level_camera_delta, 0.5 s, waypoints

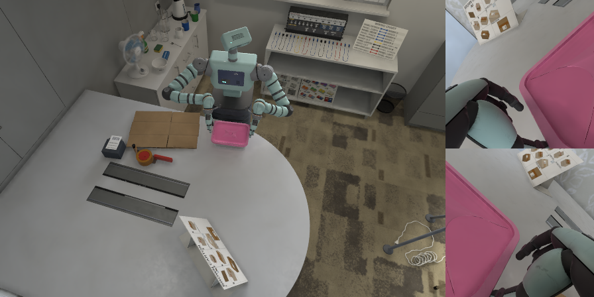R -107 1596 1284, 10 99 -2, -16 0 -99, 34, tips 18 7 105, 15 70 105, 5 37 62. L 168 1597 1239, -11 99 2, 17 0 99, 34, tips 19 -7 104, 15 -70 105, 5 -37 62. Base. Camera 2758, -1 82 57, 100 2 0

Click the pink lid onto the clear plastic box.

R518491485501500507498t502502499i499500500m500500499 L478491491499500493499t502498500i499500500m500500499 B500500500
